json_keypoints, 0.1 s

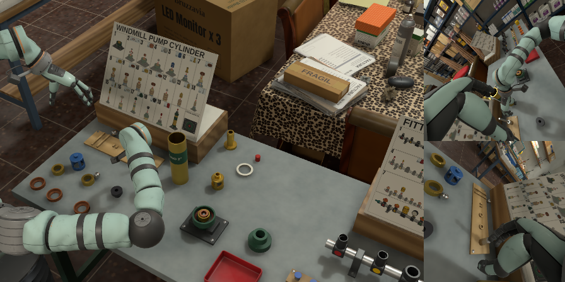R 541 -252 125, 12 -11 -99, 66 75 0, 35, tips 13 15 104, 20 63 106, 5 63 105. L 412 -151 402, 0 0 -100, -50 87 0, 81, tips 13 10 103, 18 -89 104, 3 -90 105. Base. Camera -252 -999 1214, 62 38 -69, 51 -86 -1
{"right": {"points": [526.2, -238.2, 243.6, 522.2, -272.4, 125.3, 559.0, -230.9, 125.1], "thumb": [13.2, 15.2, 104.2], "index": [20.3, 63.3, 105.6], "middle": [5.2, 63.2, 105.4]}, "left": {"points": [411.6, -150.8, 522.0, 386.9, -107.4, 401.9, 436.9, -194.7, 402.2], "thumb": [12.7, 10.3, 103.3], "index": [17.8, -89.0, 104.3], "middle": [3.5, -89.5, 105.3]}, "base": [0.0, 0.0, 0.000]}

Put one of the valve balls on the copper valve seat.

{"right": {"points": [542.0, -179.0, 239.5, 546.6, -215.5, 122.0, 577.8, -170.2, 122.0], "thumb": [13.2, 15.0, 104.2], "index": [20.3, 63.3, 105.5], "middle": [5.2, 63.3, 105.4]}, "left": {"points": [411.6, -150.9, 522.0, 386.8, -107.6, 401.8, 436.8, -194.9, 402.2]}}
